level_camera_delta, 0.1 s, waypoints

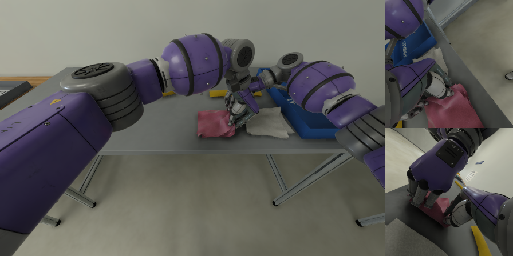R 151 332 433, -33 94 1, -94 -33 1, 0, tips 15 35 125, 21 51 126, 3 49 126, -13 47 122. L 145 332 340, -29 96 0, -96 -29 1, 1, tips 13 -36 125, 21 -52 126, 4 -51 126, -13 -48 122. Base. Head 0 46. Camera 1239, 0 72 70, 100 0 0

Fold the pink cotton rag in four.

R514512500500500494501t501514496i499492497m501495498r500500500 L514512500501500494499t503488496i500507497m500504498r500500499 B500500500 E500499
